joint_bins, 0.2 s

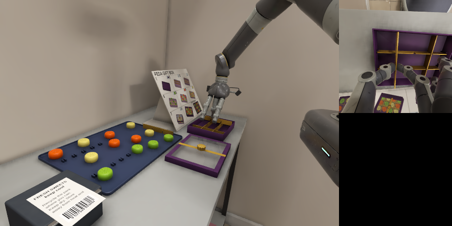R joints 64 47 11 87 -21 58 -148, 412 -487 874, 2 10 -99, 17 98 10, 0, tips 0 -11 176, 30 111 167, 0 11 178, -30 111 168. Torso joints 774. Base. Camera 328 464 1156, 32 -90 -29, -94 -35 6

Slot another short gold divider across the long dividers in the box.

128 132 128 125 127 129 128 0 128 128 128 128 128 128 128 128 128 128 128 128 128 128 128 128
